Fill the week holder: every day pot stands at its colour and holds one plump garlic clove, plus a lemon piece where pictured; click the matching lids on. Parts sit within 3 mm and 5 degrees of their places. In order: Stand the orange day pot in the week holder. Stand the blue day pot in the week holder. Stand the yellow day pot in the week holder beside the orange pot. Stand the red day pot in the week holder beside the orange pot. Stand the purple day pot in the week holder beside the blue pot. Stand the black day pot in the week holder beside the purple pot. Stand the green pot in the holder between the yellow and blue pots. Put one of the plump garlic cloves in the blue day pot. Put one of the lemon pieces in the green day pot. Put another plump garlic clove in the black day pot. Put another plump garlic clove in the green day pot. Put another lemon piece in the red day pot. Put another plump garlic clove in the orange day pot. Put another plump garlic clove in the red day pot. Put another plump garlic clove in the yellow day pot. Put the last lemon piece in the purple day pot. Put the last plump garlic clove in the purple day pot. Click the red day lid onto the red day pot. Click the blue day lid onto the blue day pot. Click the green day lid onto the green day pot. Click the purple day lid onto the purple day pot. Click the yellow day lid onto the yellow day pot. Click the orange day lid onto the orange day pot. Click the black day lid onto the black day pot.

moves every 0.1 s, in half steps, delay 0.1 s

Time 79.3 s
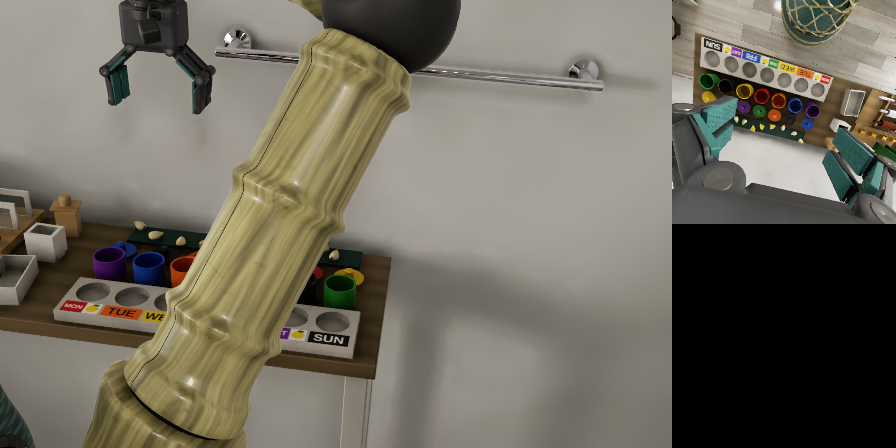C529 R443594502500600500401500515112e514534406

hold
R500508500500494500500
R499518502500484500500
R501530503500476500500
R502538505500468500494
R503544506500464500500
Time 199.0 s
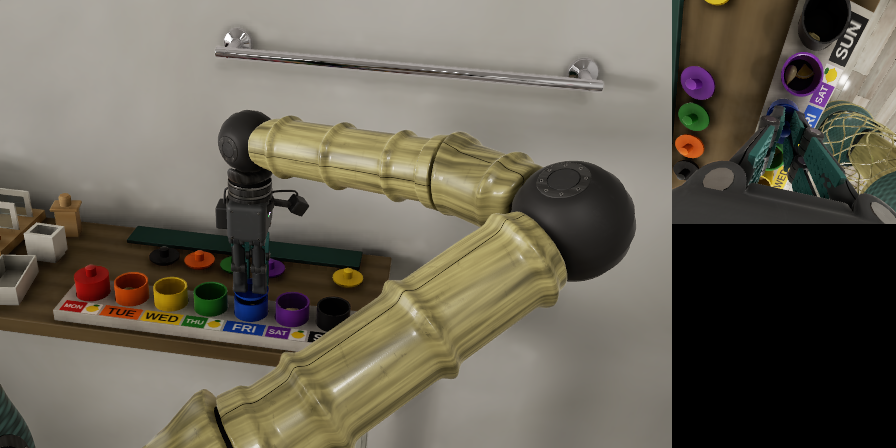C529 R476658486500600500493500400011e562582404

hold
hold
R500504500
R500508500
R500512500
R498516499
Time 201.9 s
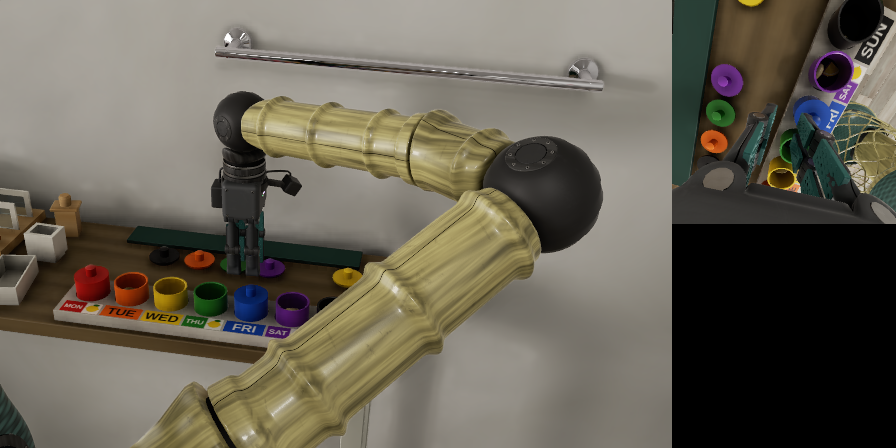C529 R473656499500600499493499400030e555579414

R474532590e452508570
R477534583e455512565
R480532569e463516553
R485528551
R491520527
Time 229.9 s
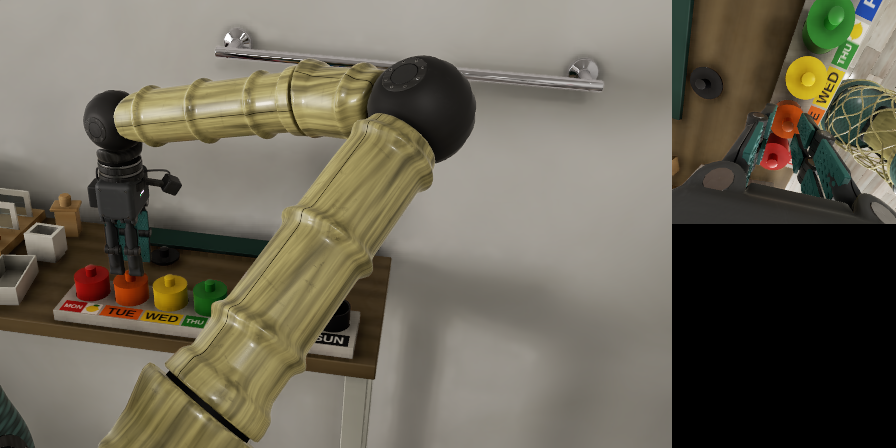C529 R428655498500600500493500400030e527567436

R508504572e486520527
R509518582e484530535
R512528585e481530537
R511532582e479530536
R509534577502500501500e479532536
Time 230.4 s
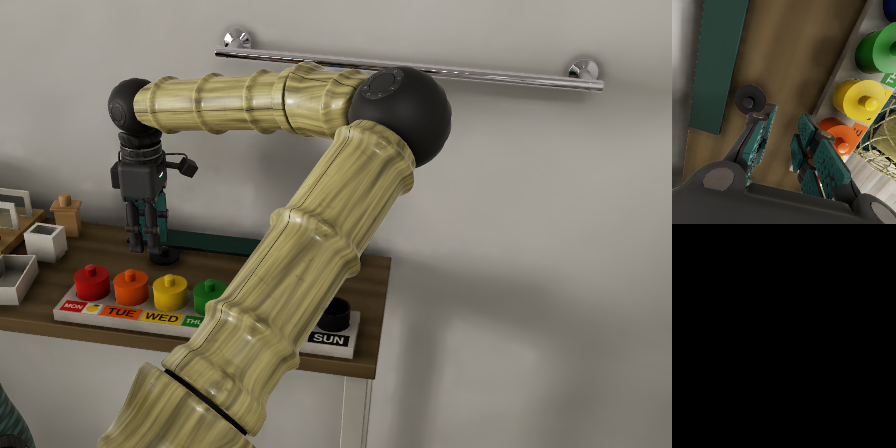C529 R431659517500600499493499400030e523573444

R510534564
R507532547
R501520523
R498512508
hold
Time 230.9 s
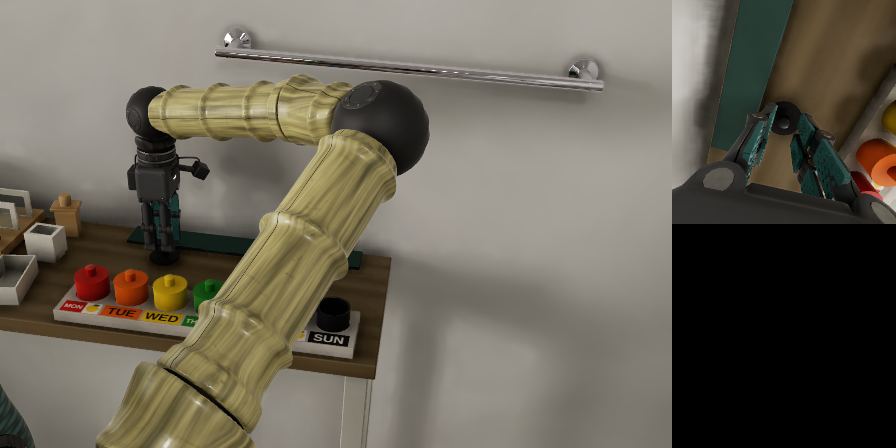C529 R433667530500600500493500400030e518579451

hold
R501500498
hold
hold
hold
R500514500
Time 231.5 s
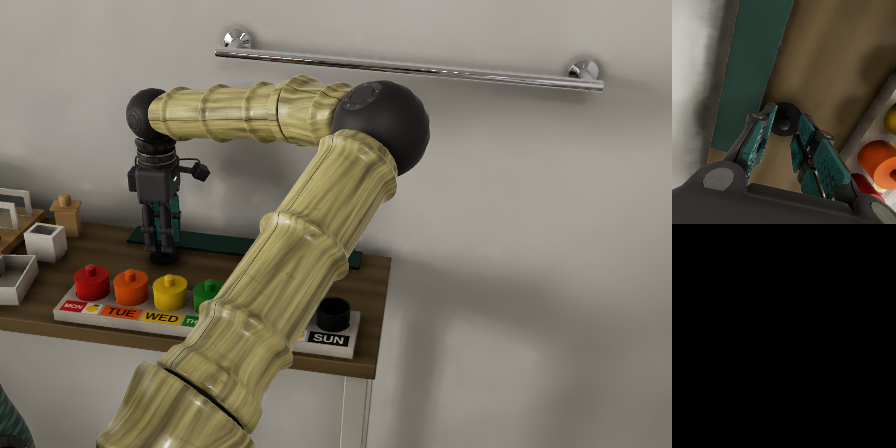C529 R433667530500600500493500400030e518579451

R500528500
R500526500
R500514500e502512505
R498504499
hold
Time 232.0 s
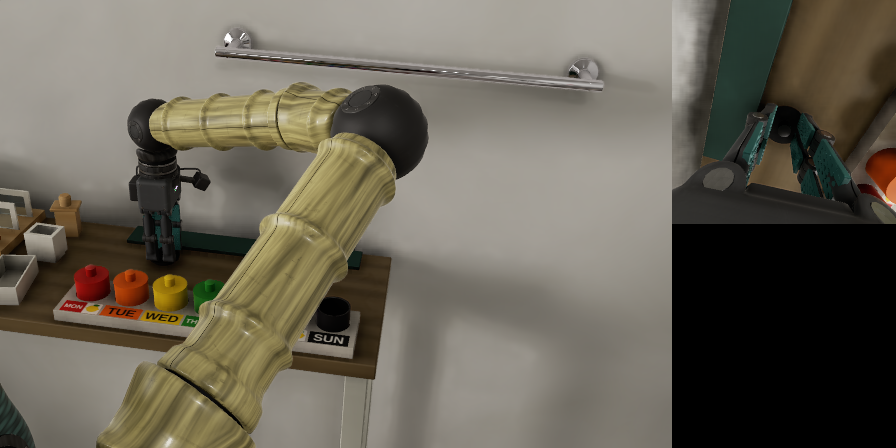C529 R433672530500600500493500400030e518581452

hold
R500500500500500500470
hold
hold
hold
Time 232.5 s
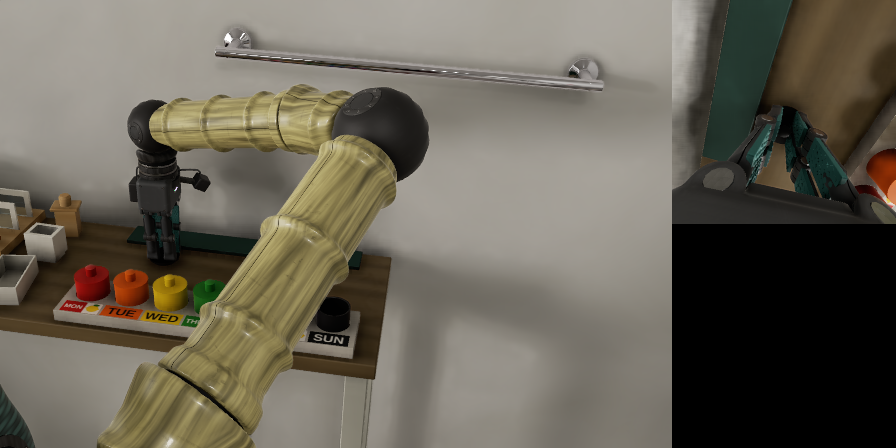C529 R433672530500600500493500400011e518582452

hold
hold
R517492489
R538486475
R554478465
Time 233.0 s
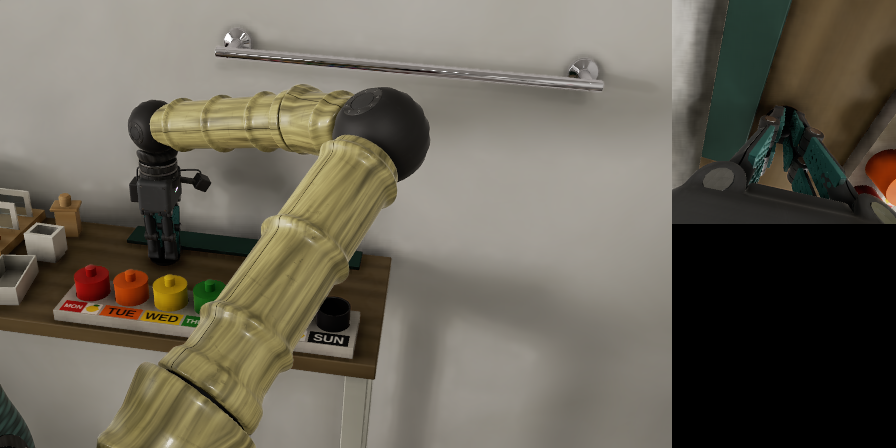C529 R434672529500600500493500400010e520581451

R561476462e556492453
R565474457e561496448
R571472454e562494442
R576468449e565494435
R579468448e566496430
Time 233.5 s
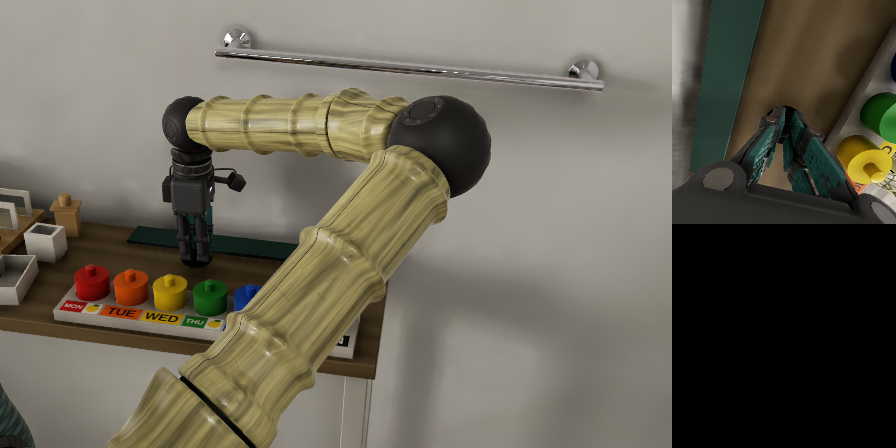C529 R453665517499600500493500400010e540578433

R580470449e562500429
R584472447e562504424
R584472447e560508423
R583472449e557512421
R581476448e554518422
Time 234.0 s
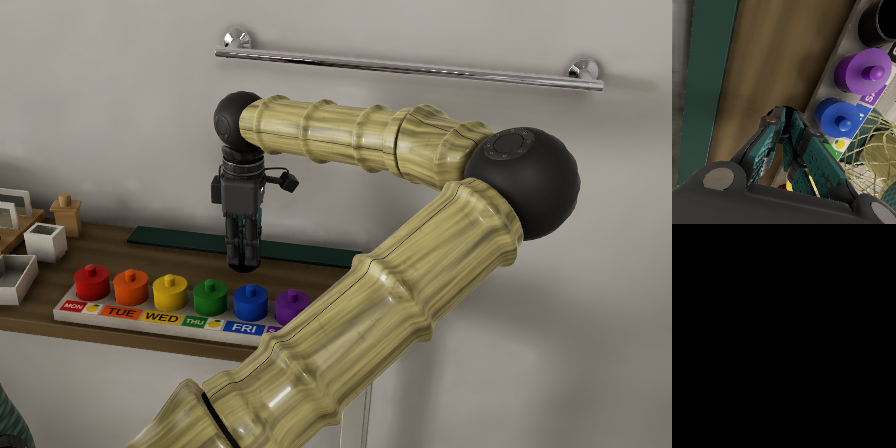C529 R474657504499600501493500400010e554579416

R580480449e551522423
R580484451e548526426
R574492453e544530428
R568498456e539530434
R564504459e534534439
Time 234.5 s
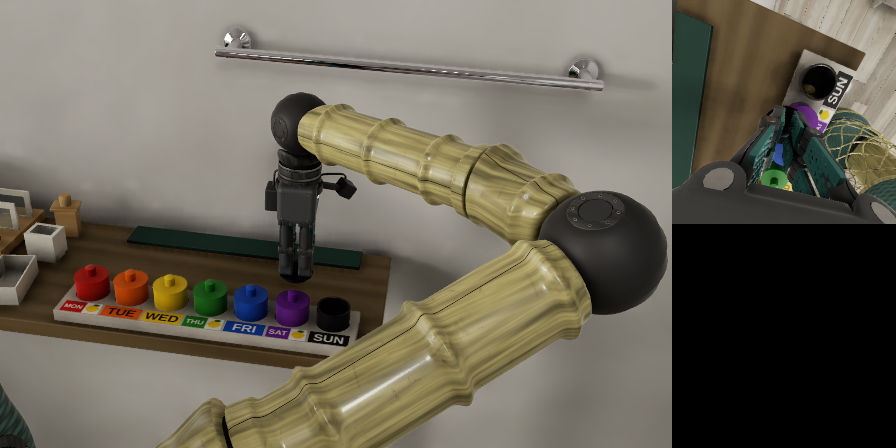C529 R497653489499600500493500400010e570588390

R554512465e529534449
R544518471
R526520484
R507518495
R497514501
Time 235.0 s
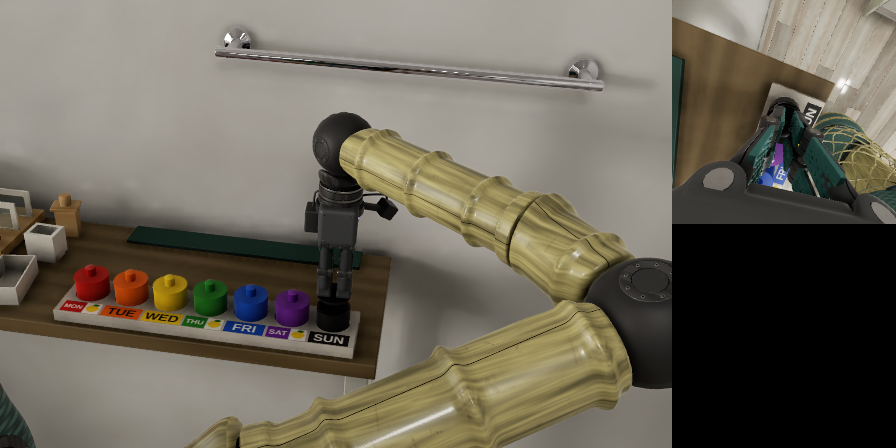C529 R509656481499600500493500400010e576595381

R497508501
hold
hold
hold
R499502502
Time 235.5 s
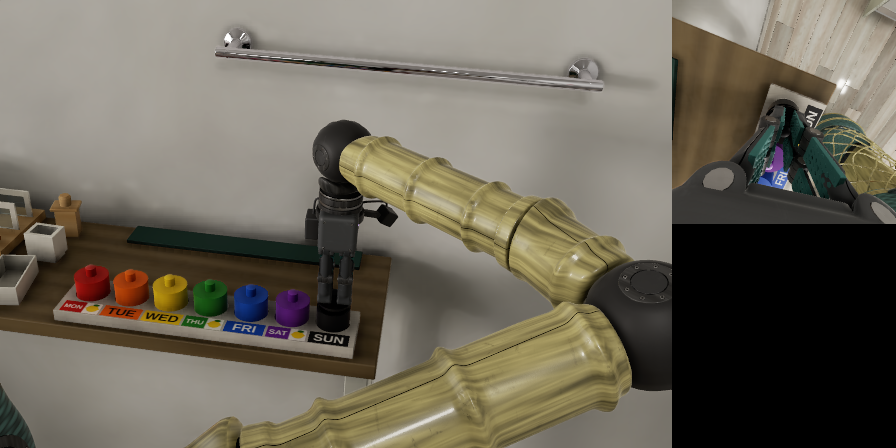C529 R509659481500600500493500400010e576595381

R499508502
R500514500
R498516499
R498522499
R498530499
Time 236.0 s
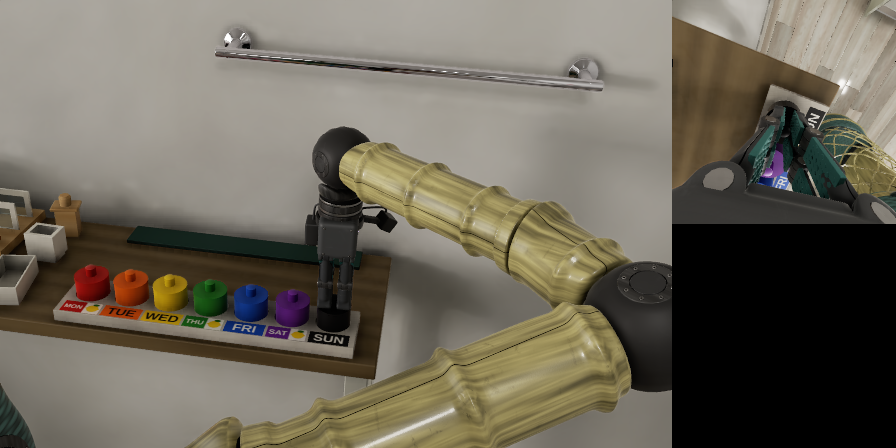C529 R509661481500600500493500400010e576596382

R500536500
R500538500
hold
R500532500
R500516500
R500500500498500499520e502506501
